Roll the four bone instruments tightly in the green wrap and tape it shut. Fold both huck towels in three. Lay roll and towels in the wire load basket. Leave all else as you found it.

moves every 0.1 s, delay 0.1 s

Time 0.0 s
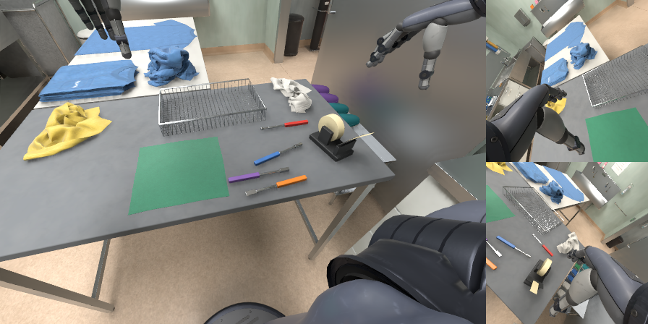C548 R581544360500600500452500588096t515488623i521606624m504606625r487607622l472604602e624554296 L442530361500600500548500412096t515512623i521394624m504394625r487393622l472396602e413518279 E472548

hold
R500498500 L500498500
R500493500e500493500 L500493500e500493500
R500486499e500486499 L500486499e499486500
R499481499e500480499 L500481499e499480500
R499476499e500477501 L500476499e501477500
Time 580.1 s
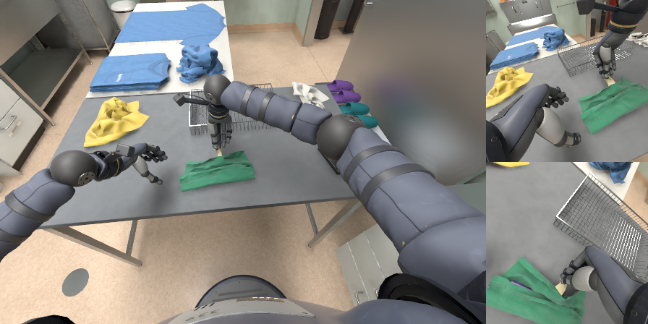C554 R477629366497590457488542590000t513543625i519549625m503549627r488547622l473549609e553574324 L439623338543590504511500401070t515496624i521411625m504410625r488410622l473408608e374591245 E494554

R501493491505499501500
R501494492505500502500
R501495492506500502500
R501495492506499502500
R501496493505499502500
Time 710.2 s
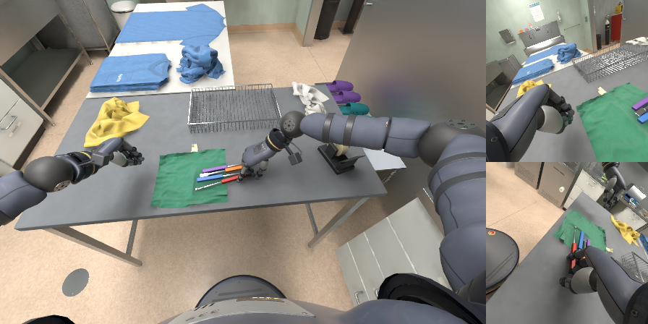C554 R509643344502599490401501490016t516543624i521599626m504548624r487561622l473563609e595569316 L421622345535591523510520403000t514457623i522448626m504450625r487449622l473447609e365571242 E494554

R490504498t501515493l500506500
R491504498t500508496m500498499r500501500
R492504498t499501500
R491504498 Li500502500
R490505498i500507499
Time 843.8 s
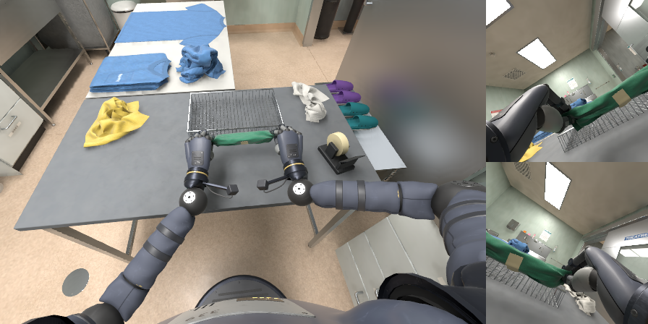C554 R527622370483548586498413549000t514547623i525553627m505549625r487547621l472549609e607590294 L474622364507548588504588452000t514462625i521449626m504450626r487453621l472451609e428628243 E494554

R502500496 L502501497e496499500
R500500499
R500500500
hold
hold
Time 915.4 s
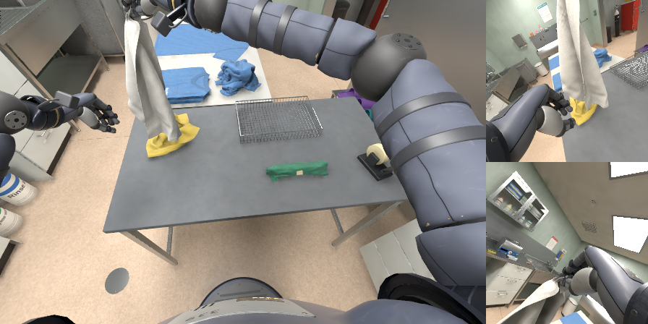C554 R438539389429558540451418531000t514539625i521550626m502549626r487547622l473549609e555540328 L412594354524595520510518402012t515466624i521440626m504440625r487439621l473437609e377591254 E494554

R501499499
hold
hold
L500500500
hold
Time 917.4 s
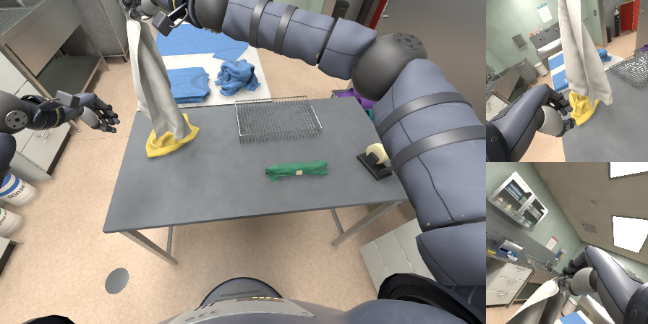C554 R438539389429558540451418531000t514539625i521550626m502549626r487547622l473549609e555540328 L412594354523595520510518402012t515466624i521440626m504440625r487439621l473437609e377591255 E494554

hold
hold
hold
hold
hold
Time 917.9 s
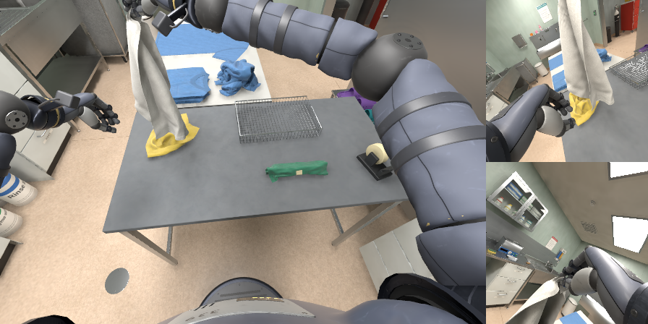C554 R438539389429558540451418531000t514539625i521550626m502549626r487547622l473549609e555540328 L412594354523595520510518402012t515466624i521440626m504440625r487439621l473437609e377591255 E494554

hold
hold
hold
hold
hold
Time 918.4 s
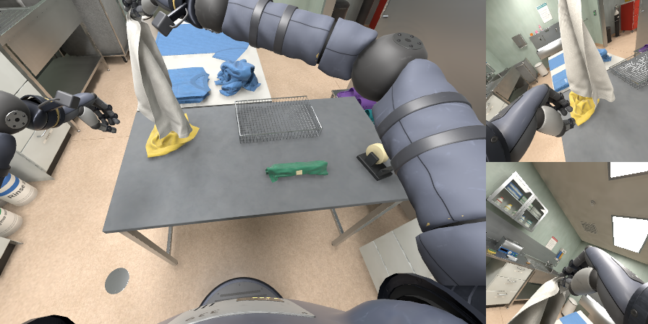C554 R438539389429558540451418531000t514539625i521550626m502549626r487547622l473549609e555540328 L412594354523595520510518402012t515466624i521440626m504440625r487439621l473437609e377591255 E494554

hold
hold
hold
hold
hold
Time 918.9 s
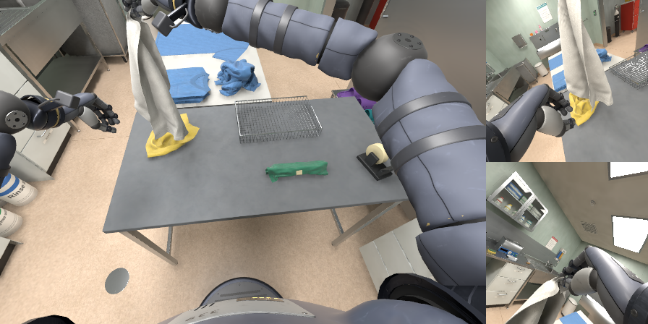C554 R438539389429558540451418531000t514539625i521550626m502549626r487547622l473549609e555540328 L412594354523595520510518402012t515466624i521440626m504440625r487439621l473437609e377591255 E494554

hold
R505501498500501500500
R512501495500503501500
R519501493501505501500
R523502493501506501500
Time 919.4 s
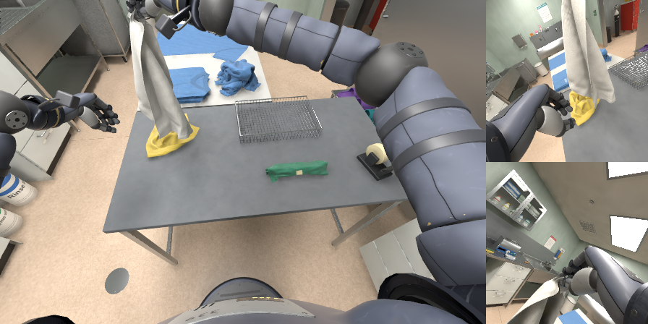C554 R443540388430557544453418532000t514539625i521550626m502549626r487547622l473549609e560546328 L412594354523595520510518402012t515466624i521440626m504440625r487439621l473437609e377591255 E494554

R524502492501507501500
R524502492501507501500
R523502492501506501500
R523502492501506501500
R524502492501507501500
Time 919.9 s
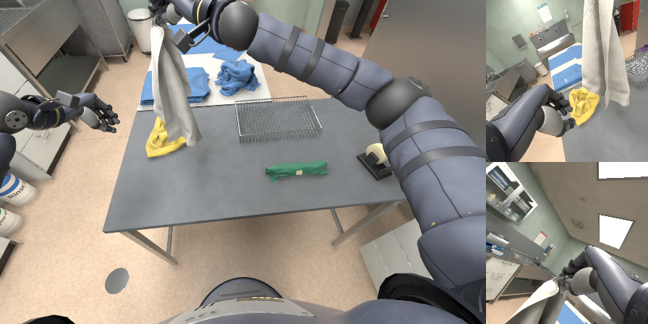C554 R456541384435555553459416536000t514538625i521550626m502549626r487547622l473549609e570558326 L412594354523595520510518402012t515466624i521440626m504440625r487439621l473437609e377591255 E494554

R524502492501507501500
R523502491501506501500
R522503491500506501500e516509494
R522503492500506501500e516506494
R523503492501506501500
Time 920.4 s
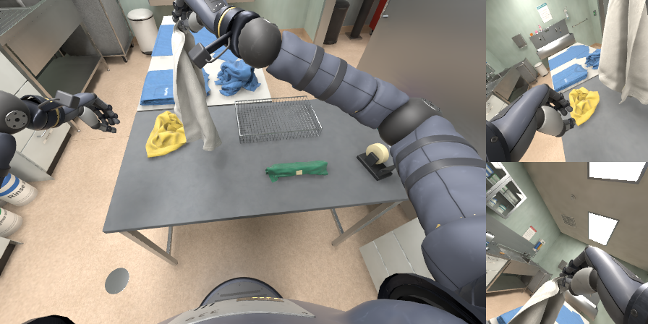C554 R468542380441553561465415540000t514538625i521550626m502549626r487547622l473549609e579565323 L412594354523595520510518402012t515466624i521440626m504440625r487439621l473437609e377591255 E494554

R523503492501506500500
R523504492500506500500
R523504492500505500500
R523504491501505500500
R523503492501506501500
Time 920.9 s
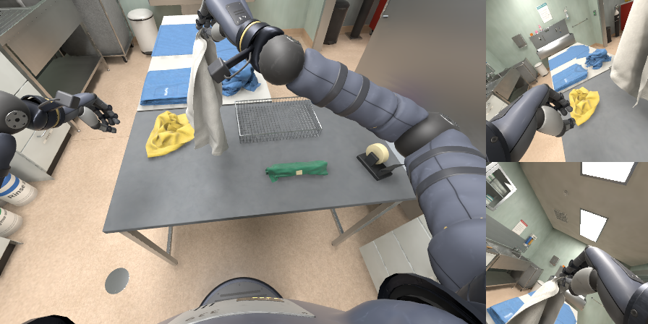C554 R481544376448552568470414542000t514538625i521550626m502549626r487547622l473549609e588570318 L412594354523595520510518402012t515466624i521440626m504440625r487439621l473437609e377591255 E494554

R523504492501506501500
R522504492500506500500e516503491
R522504492500506500500e516501491
R521503492501505500500
R519503493501504500500
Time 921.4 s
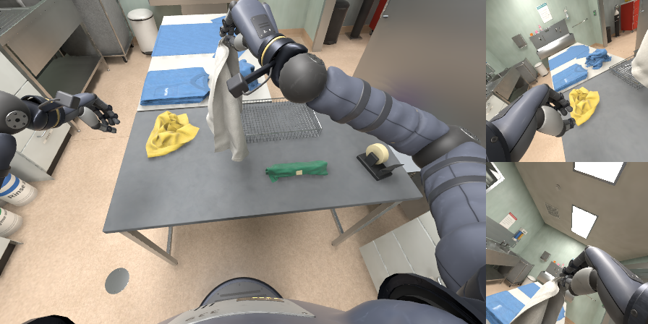C554 R494546371455550574476414544000t514538625i521550626m502549626r487547622l473549609e596573313 L412594354523595520510518402012t515466624i521440626m504440625r487439621l473437609e377591255 E494554

R515502495500503500500
R510502497500503500500
R505501498
hold
hold
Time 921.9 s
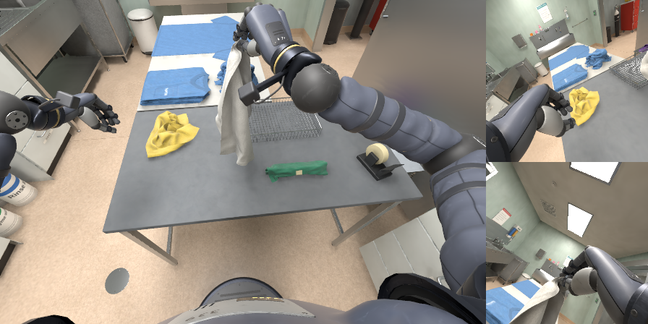C554 R499547370458550576478413545000t514538625i521550626m502549626r487547622l473549609e600574311 L412594354523595520510518402012t515466624i521440626m504440625r487439621l473437609e377591254 E494554

hold
hold
hold
hold
hold
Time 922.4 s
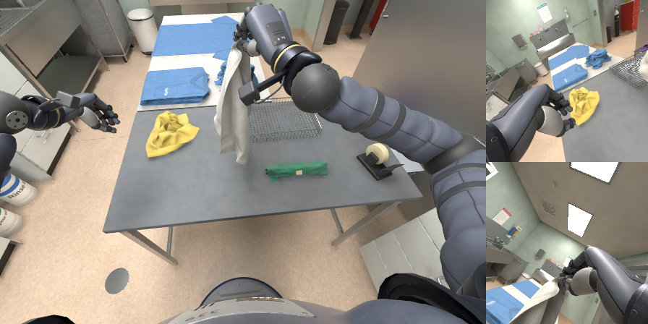C554 R499547370458550576478413545000t514538625i521550626m502549626r487547622l473549609e599574311 L412594354523595520510518402012t515466624i521440626m504440625r487439621l473437609e377591255 E494554

hold
hold
hold
hold
hold
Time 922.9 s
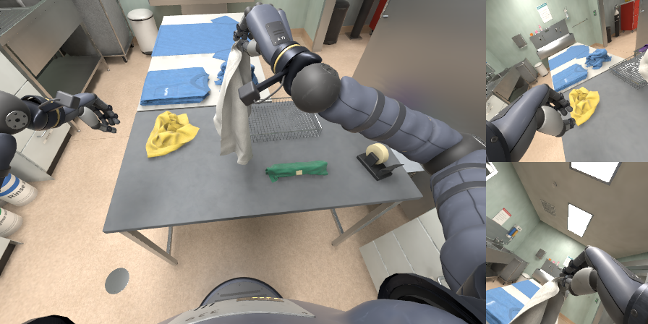C554 R499547370458550576477413545000t514538625i521550626m502549626r487547622l473549609e599574311 L412594354523595520510518402012t515466624i521440626m504440625r487439621l473437609e377591255 E494554

hold
hold
hold
hold
hold
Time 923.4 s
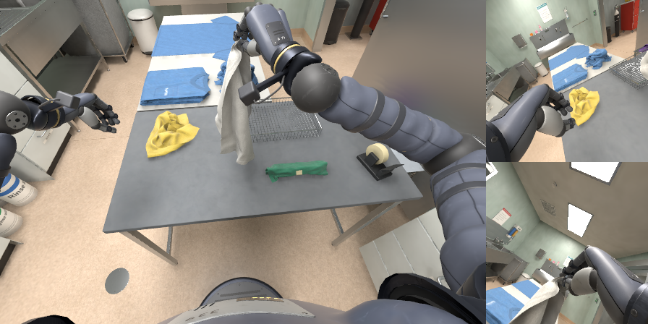C554 R499547370458550576477413545000t514538625i521550626m502549626r487547622l473549609e599574311 L412594354523595520510518402012t515466624i521440626m504440625r487439621l473437609e377591255 E494554

hold
hold
hold
hold
hold
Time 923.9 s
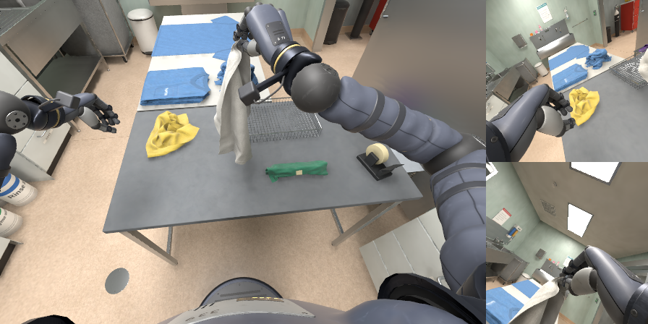C554 R499547370458550576477413545000t514538625i521550626m502549626r487547622l473549609e599574311 L412594354523595520510518402012t515466624i521440626m504440625r487439621l473437609e377591255 E494554

hold
hold
hold
hold
hold
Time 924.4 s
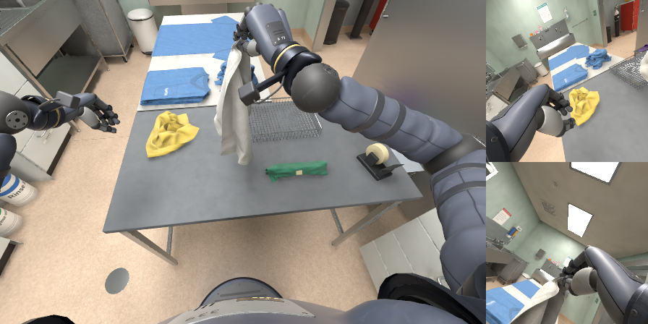C554 R499547370458550576477413545000t514538625i521550626m502549626r487547622l473549609e599574311 L412594354523595520510518402012t515466624i521440626m504440625r487439621l473437609e377591255 E494554

hold
hold
hold
hold
hold
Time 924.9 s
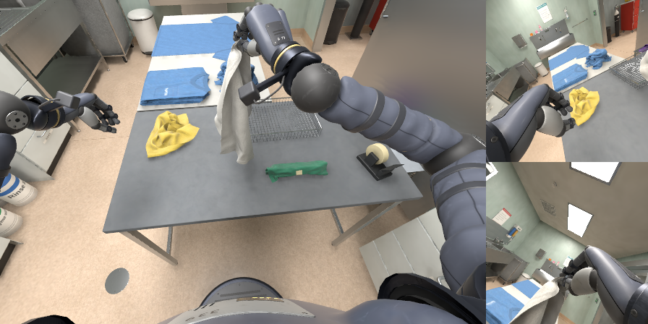C554 R499547370458550576477413545000t514538625i521550626m502549626r487547622l473549609e599574311 L412594354523595520510518402012t515466624i521440626m504440625r487439621l473437609e377591255 E494554

hold
hold
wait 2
L505503500500500496500t500504500i500496500m500496500r500496500l500497500
L511507500500500493500t500512500i500488500m500488500r500490500l500488500
L516512500500500489500t500514500i500487500m500486500r500490500l500487500
